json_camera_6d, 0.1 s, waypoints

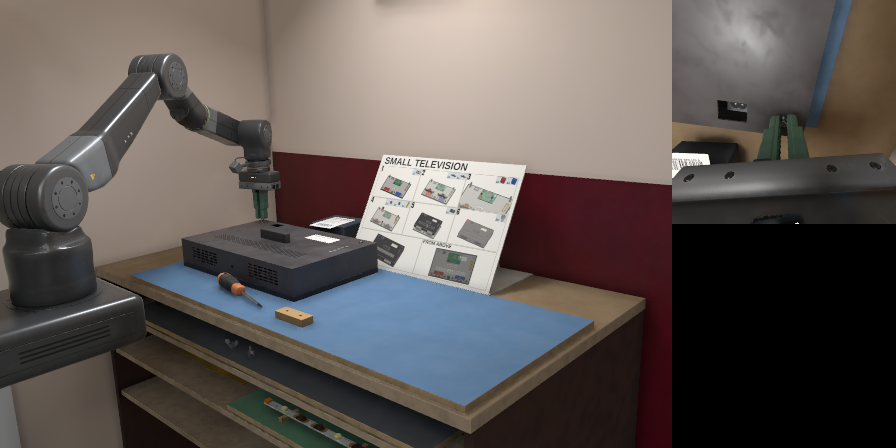R -208 -27 1802, 4 97 23, -85 -9 52, 7. Base. Camera 482, -4 -97 -23
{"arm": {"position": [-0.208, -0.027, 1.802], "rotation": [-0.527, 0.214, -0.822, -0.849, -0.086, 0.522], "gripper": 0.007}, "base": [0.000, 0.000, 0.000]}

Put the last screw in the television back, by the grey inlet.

{"arm": {"position": [-0.207, -0.024, 1.803], "rotation": [-0.531, 0.213, -0.820, -0.846, -0.084, 0.526], "gripper": 0.000}, "base": [0.000, 0.000, 0.000]}
